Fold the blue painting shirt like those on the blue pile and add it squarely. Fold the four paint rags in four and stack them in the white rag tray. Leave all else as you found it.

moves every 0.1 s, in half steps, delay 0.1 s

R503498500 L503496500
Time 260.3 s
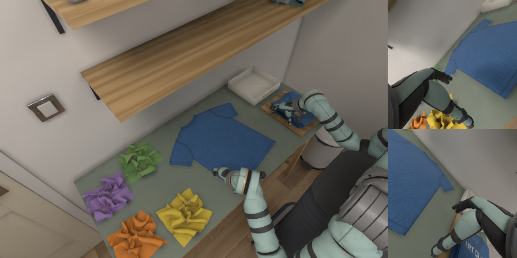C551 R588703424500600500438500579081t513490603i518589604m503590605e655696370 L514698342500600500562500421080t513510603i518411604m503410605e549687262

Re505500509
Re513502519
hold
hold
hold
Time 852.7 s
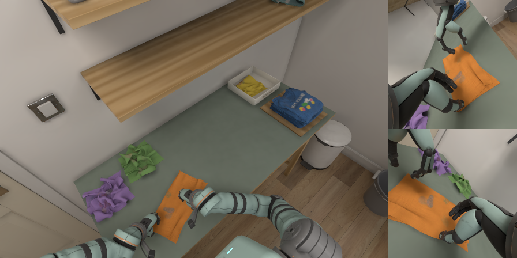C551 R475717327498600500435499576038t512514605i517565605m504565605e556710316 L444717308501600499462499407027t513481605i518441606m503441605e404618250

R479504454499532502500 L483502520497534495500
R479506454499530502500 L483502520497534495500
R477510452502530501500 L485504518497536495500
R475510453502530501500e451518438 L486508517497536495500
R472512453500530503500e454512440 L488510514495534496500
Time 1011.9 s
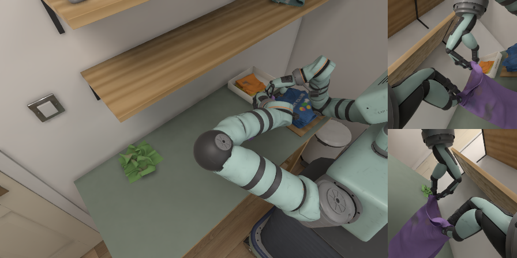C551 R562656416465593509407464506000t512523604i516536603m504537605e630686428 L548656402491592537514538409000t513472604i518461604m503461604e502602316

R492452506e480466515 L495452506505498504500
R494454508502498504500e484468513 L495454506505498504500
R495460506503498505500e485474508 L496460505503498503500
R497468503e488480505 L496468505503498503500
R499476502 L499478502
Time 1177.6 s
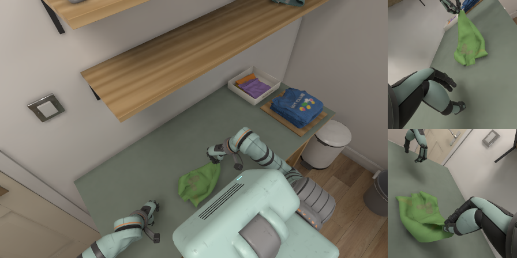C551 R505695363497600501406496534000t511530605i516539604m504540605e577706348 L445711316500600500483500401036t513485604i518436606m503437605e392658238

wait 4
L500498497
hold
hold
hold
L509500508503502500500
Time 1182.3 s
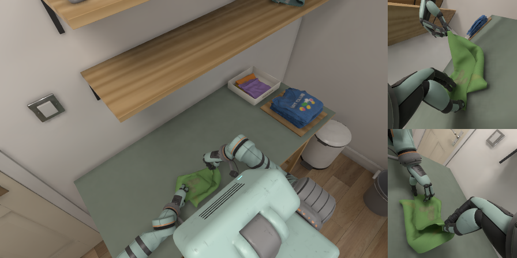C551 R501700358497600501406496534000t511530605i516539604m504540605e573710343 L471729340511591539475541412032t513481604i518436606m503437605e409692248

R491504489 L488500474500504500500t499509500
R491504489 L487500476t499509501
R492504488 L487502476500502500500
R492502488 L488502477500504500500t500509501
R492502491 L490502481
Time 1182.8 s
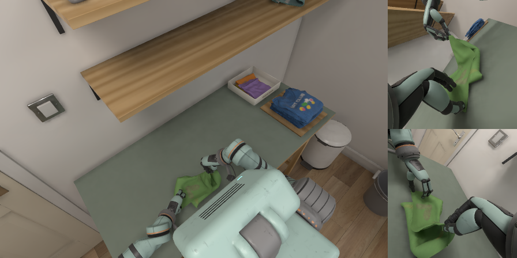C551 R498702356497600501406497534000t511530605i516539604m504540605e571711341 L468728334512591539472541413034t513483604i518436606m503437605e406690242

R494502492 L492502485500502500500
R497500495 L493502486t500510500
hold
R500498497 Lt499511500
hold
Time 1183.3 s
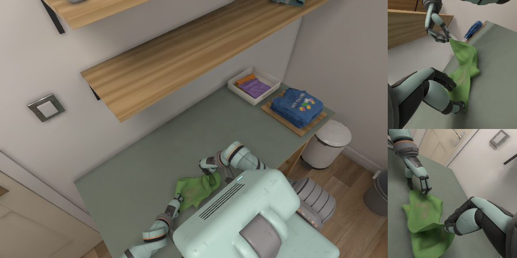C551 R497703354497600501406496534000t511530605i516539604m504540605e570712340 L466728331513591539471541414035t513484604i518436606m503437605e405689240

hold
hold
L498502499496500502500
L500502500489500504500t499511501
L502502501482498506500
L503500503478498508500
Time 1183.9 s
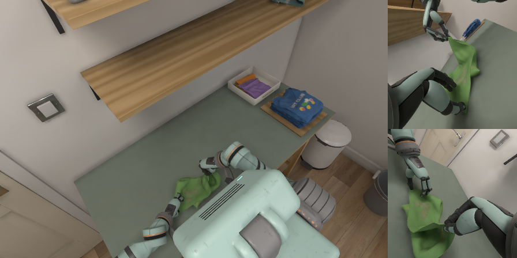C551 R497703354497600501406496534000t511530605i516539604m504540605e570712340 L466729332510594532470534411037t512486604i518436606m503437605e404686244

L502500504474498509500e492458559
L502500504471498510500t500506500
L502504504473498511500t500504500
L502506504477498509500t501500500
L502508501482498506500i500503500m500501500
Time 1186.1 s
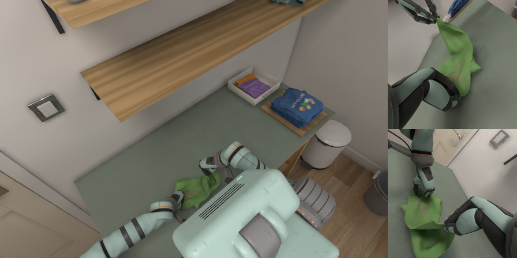C551 R497703354497600501406496534000t511530605i516539604m504540605e570712340 L467731335500600501471501404001t514469601i517457603m503454603e405675264

L502500504500500500500t500494499i500505499m500504500
L502498504t501493498i500506498
L503498505t501492498i500506498m501503500
L503500505t501491498i499507498m501503500
L503500505t500491497
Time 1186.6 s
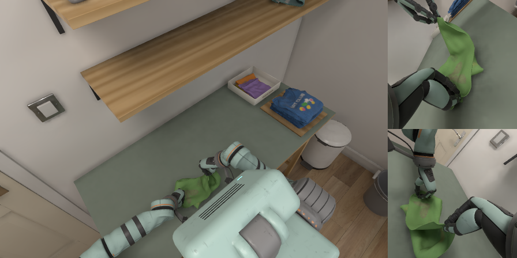C551 R497703354497600501406496534000t511530605i516539604m504540605e570712340 L468731336500600501471501404000t514469602i518458604m504459603e406674265

L503500505t500490496i499508497m500503499
Lt501489496i500509497
hold
hold
Lt501490497i499507497m500502500
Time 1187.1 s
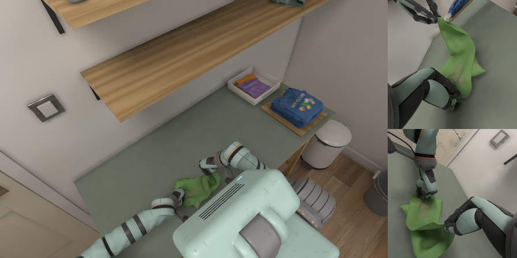C551 R497703354497600501406497534000t511530605i516539604m504540605e570712340 L468731337500600501471501404000t512467602i518462604m504461603e406675266

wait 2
Lt503490497i499508497m500502500
Lm500502499
Lt503489496m500503499
Li499509496m500503499
L498500499503500500500
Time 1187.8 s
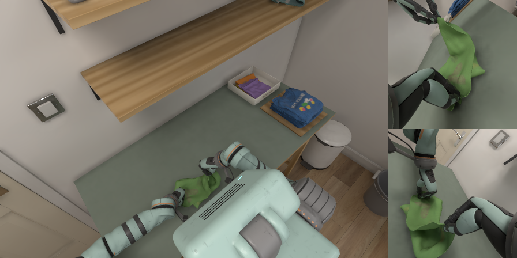C551 R497703354497600501406496534000t511530605i516539604m504540605e570712340 L468731337500600501471501404000t511466603i517462604m504463604e406675266

L498500499511500496500t502495498i500502499m500496500
L500498497521500494500t501507501i500489502m499485503
L501498496525500492500t501515502i501478503m500479502
L501498496525500492500t501516502i500480502m500483501
L501498496528500492500t501517502i499485499m500489500
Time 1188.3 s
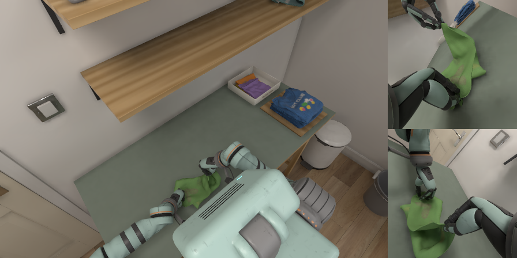C551 R497703354497600501406496534000t511530605i516539604m504540605e570712340 L468730337505598518472518406014t512472603i519446607m503444606e405681258

L500500497528500492500t501516501
L501500498521500494500t501516501m500498500
L502500501511500496500t502516501
L502502504505500497500t502515502
L502502504t502514502
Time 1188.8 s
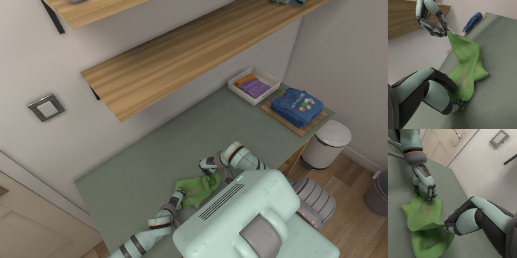C551 R497703354497600501406496534000t511530605i516539604m504540605e570712340 L468729339510594532473534410029t512481603i517439606m503440606e406687251

L503502503
L503504503
L502504504
hold
hold
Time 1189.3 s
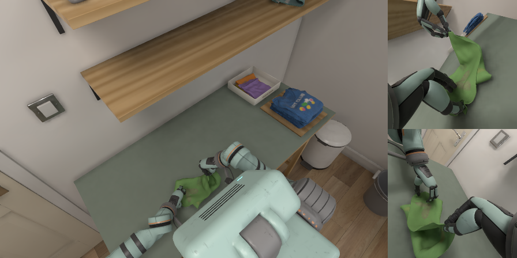C551 R497703354497600501406496534000t511530605i516539604m504540605e570712340 L469729340510594532473534410033t512485604i517439606m503440606e407687252

Lt502507502
hold
Lt503505501
hold
Lt503505500
Lt503504501
L501506496t503504501
L499506492t503503501
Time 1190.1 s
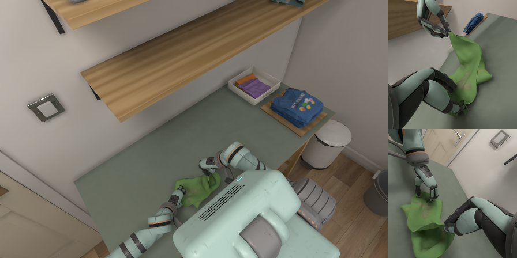C551 R497703354497600501406496534000t511530605i516539604m504540605e570712340 L469729339510594532473533410032t513484605i517439606m503440606e407687252

L497506487500500500500t503504500
L495506481
L494504476500500500500
L493500474499500502500
L493500474t500510501
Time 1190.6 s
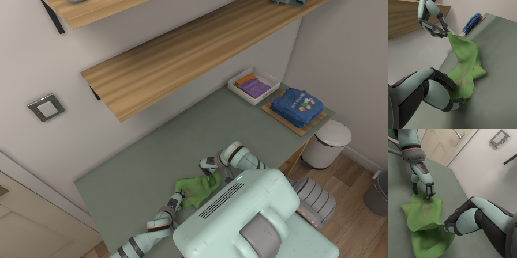C551 R497703354497600501406496534000t511530605i516539604m504540605e570712340 L467729335509595531472532409028t515480605i517439606m503440606e405686248

L494502479498500499500t499509500
L496502483t498509500
L496500486497500500500t498509500
L498498493492500504500t498509501
L500494497485500506500t498508501
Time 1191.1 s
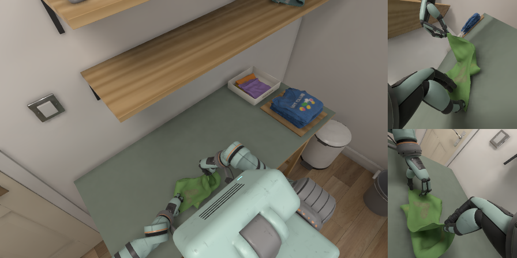C551 R497703354497600501406496534000t511530605i516539604m504540605e570712340 L466729331508596527472529408032t514484604i517439606m503440606e403685246

L500490500478500508500t498506501e491458548
L502486501474500509500t498503500e492448559
L503486500474500509500t500495500e498454553
L501488498481500507500t500493500e499468538
Re494504498 L501492498490500502500
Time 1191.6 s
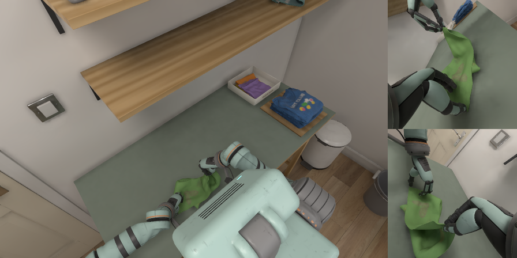C551 R497703355497600501406496534000t511530605i516539604m504540605e570712340 L466727331501600506471507404034t512486605i517439606m503440606e402674258

hold
hold
hold
L501498498499502502500t500499500i500501500
L503500497499504502500
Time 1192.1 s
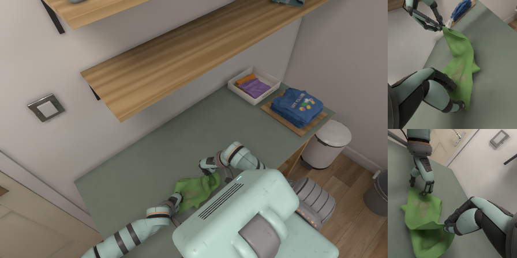C551 R497703354497600501406496534000t511530605i516539604m504540605e570712340 L466727331501600505471505404030t513483605i517439606m503440606e402673260

L501502496497506500500
L501506496496506502500
L500510497496506502500
L501512498497506500500
L501512498
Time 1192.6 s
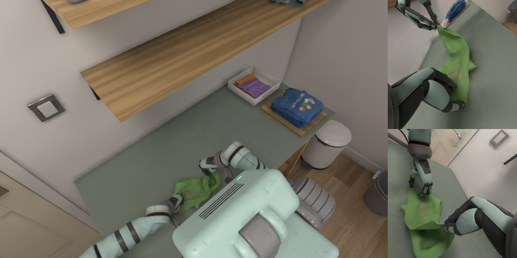C551 R497703354497600501406496534000t511530605i516539604m504540605e570712340 L466729330501600501465501406030t513482605i517440606m503440606e402672261

L501512498
hold
L500504497t500499499
hold
hold
Lt501499500
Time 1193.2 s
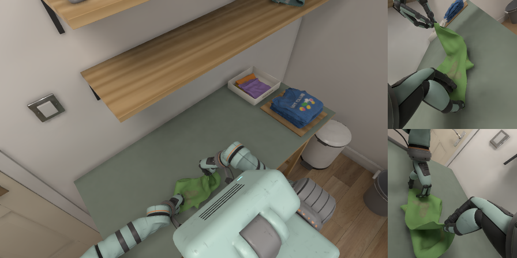C551 R497703354497600501406496534000t511530605i516539604m504540605e570712339 L466731330500600501465501406030t512482604i517440606m503440605e402673261

Lt501497500i500504500m500503500
L500502500t500496500i500506500m500505500
Lt500495500m500506500
L502504501
L502502501t500495500
L502502501t501497499i500503499
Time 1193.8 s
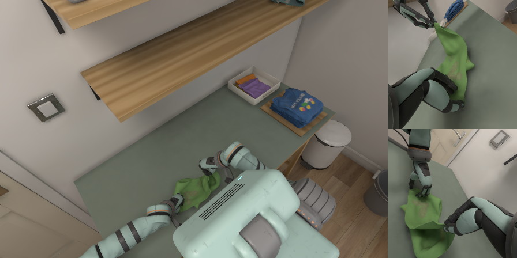C551 R497703354497600501406496534000t511530605i516539604m504540605e570712339 L466731331500600501465501406023t512481605i517446606m503445606e403673261

L502502504t501492499i500506499m500503499
Lt501488498i500508498m500504499
L503502503t501488498i500507498
Lt501490498i500505499m500503499
Lt501496499i500502500
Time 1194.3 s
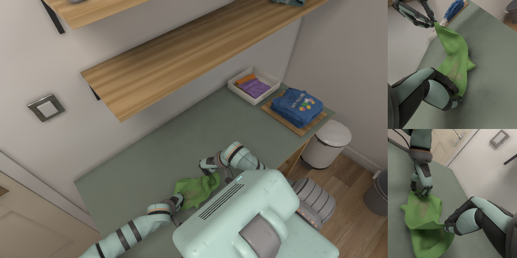C551 R497703354497600501406496534000t511530605i516539604m504540605e570712340 L466731332500600501465501406006t513470603i517454604m503450604e403673262

Lt500501500i500500501m500501500
Lt500502501
Lt500503501i500498501
L501500496t500505501i500495501m500497501
L500500494t500510501i500488501m500492501
L498500493t500512502i500485501m500489501
L498500493t499512502i500486501m500489501
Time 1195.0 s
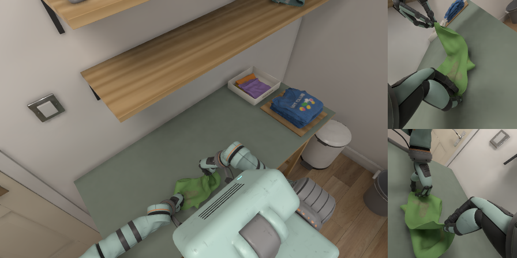C551 R497703354497600501406496534000t511530605i516539604m504540605e570712340 L466731331500600501465502406017t513475603i517446605m503445605e403673261

L500500494t499510501i500489500m500491500
L500500494t499510501i501493500
L500500494t500509500i500499500m500498500
L500498494t500508500i500502500m500501500
Lt500507500m500502500
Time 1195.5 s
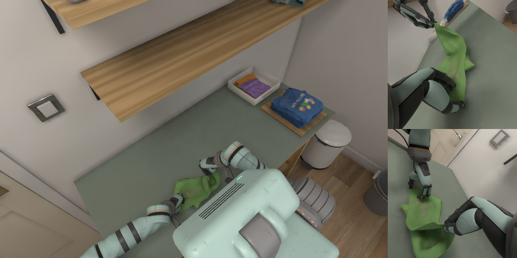C551 R497703354497600501406496534000t511530605i516539604m504540605e570712340 L466731330501600501465501406035t512485604i518437605m503436605e402673260

Lt500496500i500501500m500501500
Lt501489499i500503499
Lt501485498i500505499m500502499
hold
Li500503500m500503500
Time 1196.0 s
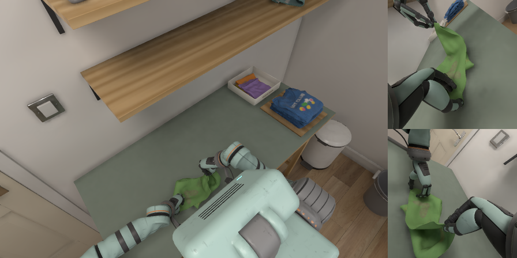C551 R497703354497600501406496534000t511530605i516539604m504540605e570712340 L466731330501600501465501406021t513474603i518442604m503439604e402673260

Lt499509502i500497501m500499501
L501494498i500496501m500499501
L501484498500498500500
L501476498500494500500t500505500
L501482498502484501500
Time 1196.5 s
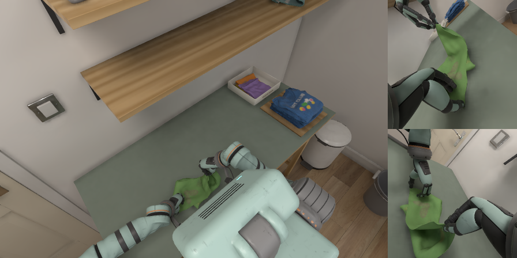C551 R497703354497600501406496534000t511530605i516539604m504540605e570712340 L466728330501600501467501406031t512482605i518439605m503439605e402672261

L500490500502476501500
L500494500500468500500
L500496500500464500500
L499496502500464500500
L499496502500464500500
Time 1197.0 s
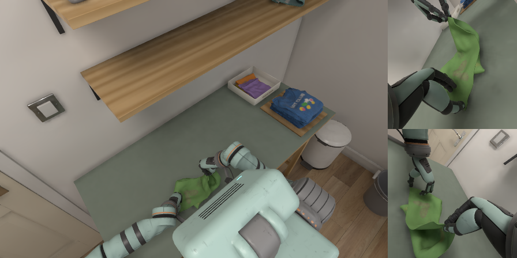C551 R497703354497600501406496534000t511530605i516539604m504540605e570712340 L466727331500600501496501400032t512484604i518439605m503439605e405678262

L499496502500464500500
L499498502500464500500
L497498503502466501500e521516515
L497496503502470501500
L499496502500476500500
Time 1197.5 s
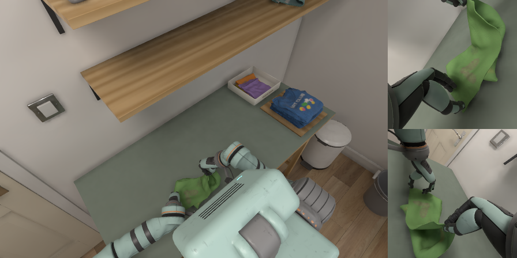C551 R497703355497600501406496534000t511530605i516539604m504540605e570712339 L465727332500600502529502404032t512484604i518439605m503439605e411683265

L498498499500484500500
L498498499499492502500
hold
L501496498502500501500
hold
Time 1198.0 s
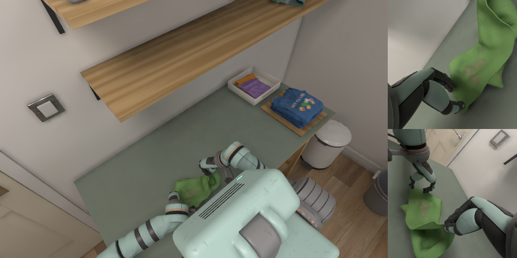C551 R497703355497600501406496534000t511530605i516539604m504540605e570712339 L464727332499600501536502407032t512484604i518439605m503439605e412685266

hold
L500500500
L497504503500498500500
L496506502
L496508502500498500500
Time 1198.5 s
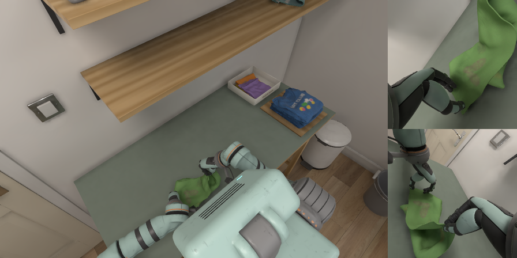C551 R497703355497600501406496534000t511530605i516539604m504540605e570712339 L464728333499600501537502407032t512484604i518439605m503439605e413685266

L499510502
L501510498
L501508498
L501506498
L500504497t500499500
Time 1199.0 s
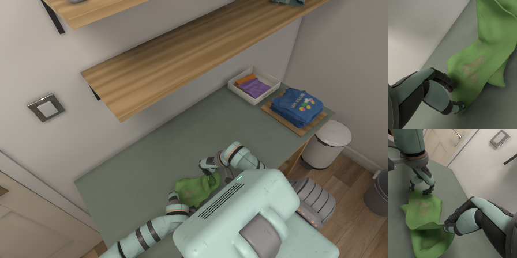C551 R497703354497600501406496534000t511530605i516539604m504540605e570712339 L464731333499600501538502407032t512484604i518439605m503439605e413687265

hold
Lt501499501
hold
Lt501498500i500502500m500503500
L500504500t500495500i500505500m500505500
L499504502m500505500
L497504503t501499500i500505500m500505500
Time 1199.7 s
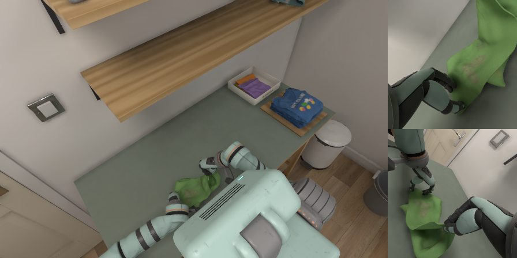C551 R497703354497600501406496534000t511530605i516539604m504540605e570712339 L464731333499600501538501407029t512484605i518442605m503442605e413686266

L497504503t501495500i500501500m500501500
L497504503t501490498i500503499m500502499
L497504503t502485497i500505498m500503498
L496504505t502484497i500506498m500503499
L497502503i500504499
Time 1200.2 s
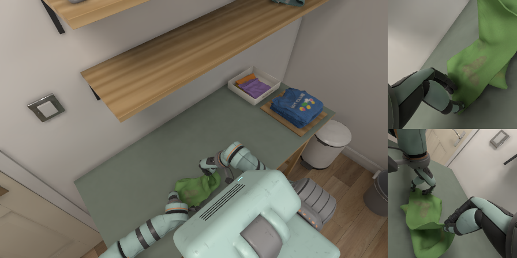C551 R497703354497600501406496534000t511530605i516539604m504540605e570712339 L463731334499600501538501407019t512478604i518448604m503446604e413686266

L499500502
Li500502500m500501500
Lt500497500m500501500
Lt500497500i500503500
Lt500495499i500504499m500502500
Lt500494498i500505499m500503500
L498500499t500493498i500506499m500503500
